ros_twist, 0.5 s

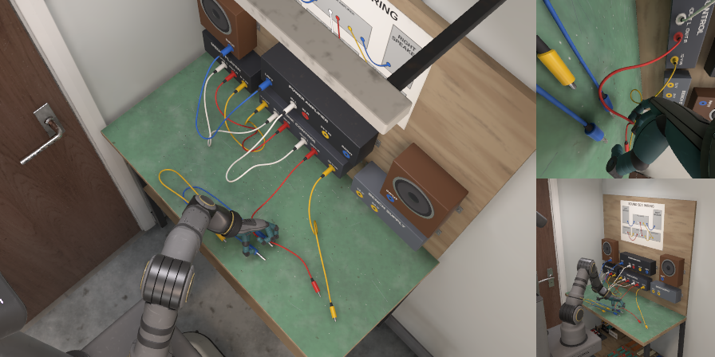R 460 86 35, -13 -63 -77, 98 -21 0, 29, tips 13 11 90, 13 68 91, 5 37 63. Base. Camera 158 -264 1593, 26 29 -92, 74 -67 0

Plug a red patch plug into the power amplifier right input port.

twist: {linear: {x: -0.001, y: 0.001, z: 0.015}, angular: {x: 0.00, y: 0.00, z: 0.00}}
gripper: {position: 0.039}
thumb: {thumb_x: 0.001, thumb_y: -0.017, thumb_z: 0.017}
index: {index_x: -0.001, index_y: 0.016, index_z: 0.017}
middle: {middle_x: 0.000, middle_y: 0.000, middle_z: 0.000}
cmd_vel: {linear: {x: 0.000, y: 0.000}, angular: {z: 0.000}}
